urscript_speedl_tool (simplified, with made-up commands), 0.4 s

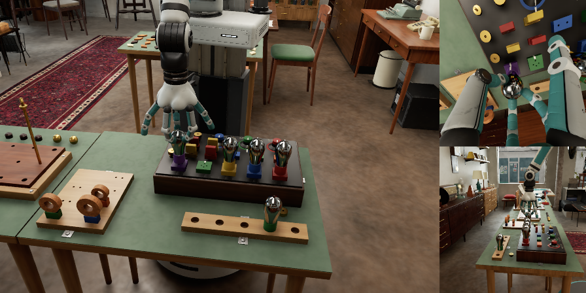R -97 456 796, 1 100 -1, 20 -1 -98, 36, tips 0 -25 146, 94 -30 144, 15 21 146, -16 22 146, -88 -29 145. Base. Camera 633, 2 53 85, 100 -3 0

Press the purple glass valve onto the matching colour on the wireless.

speedl(in_tool([0.001, 0.000, 0.011, 0.00, 0.00, 0.00]), a=5)
rq_move(221)
set_thumb([0.000, 0.022, -0.017])
set_index([-0.009, 0.003, 0.002])
set_middle([-0.013, -0.017, -0.015])
set_ring([0.012, -0.015, -0.015])
set_little([-0.002, 0.000, 0.000])
set_base([0.000, 0.000, 0.000])
